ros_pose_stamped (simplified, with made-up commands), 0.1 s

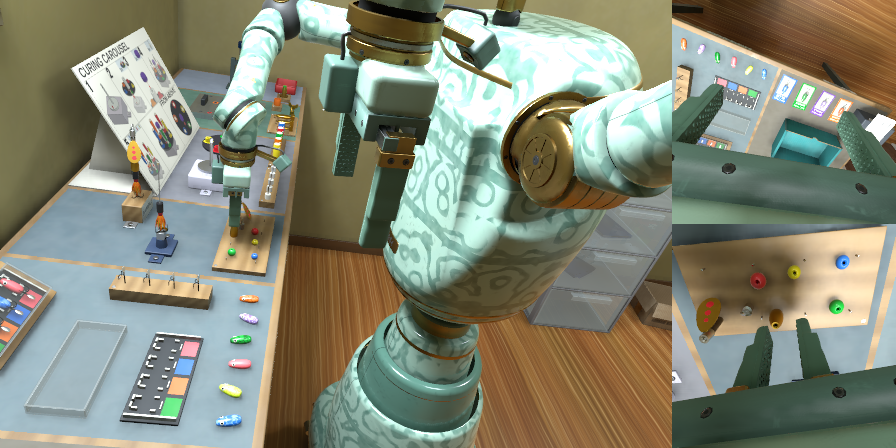R 430 -143 64, 0 0 -100, 2 100 0, 25. L 339 312 382, 0 0 -100, 0 100 0, 110. Base. Camera 456 663 578, -24 -81 -53, -97 18 16
right_pose: {position: {x: 0.4297, y: -0.1433, z: 0.0640}, orientation: {x: 0.009, y: 1.000, z: 0.002, w: 0.001}}
right_gripper: {position: 0.0245}
left_pose: {position: {x: 0.3390, y: 0.3119, z: 0.3817}, orientation: {x: -0.001, y: 1.000, z: 0.000, w: 0.001}}
left_gripper: {position: 0.1100}
base: {forward: 0.0000, left: 0.0000, turn_left: 0.000}

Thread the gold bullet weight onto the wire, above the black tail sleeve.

right_pose: {position: {x: 0.4326, y: -0.1511, z: 0.0625}, orientation: {x: -0.004, y: 1.000, z: 0.002, w: 0.001}}
left_pose: {position: {x: 0.3391, y: 0.3120, z: 0.3816}, orientation: {x: -0.001, y: 1.000, z: 0.000, w: 0.001}}
base: {forward: -0.0001, left: 0.0000, turn_left: 0.000}
